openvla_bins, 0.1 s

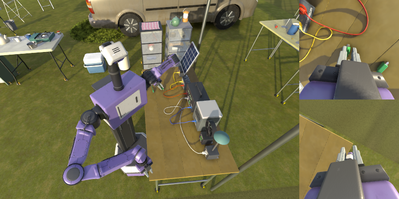R -5 483 960, 30 81 51, -74 53 -41, 24. L 132 -129 1602, 57 62 54, -75 66 3, 18. Base. Camera 1154, -4 -66 -75

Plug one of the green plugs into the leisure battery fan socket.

128 128 128 128 128 128 65 130 127 129 122 121 135 47 128 128 128
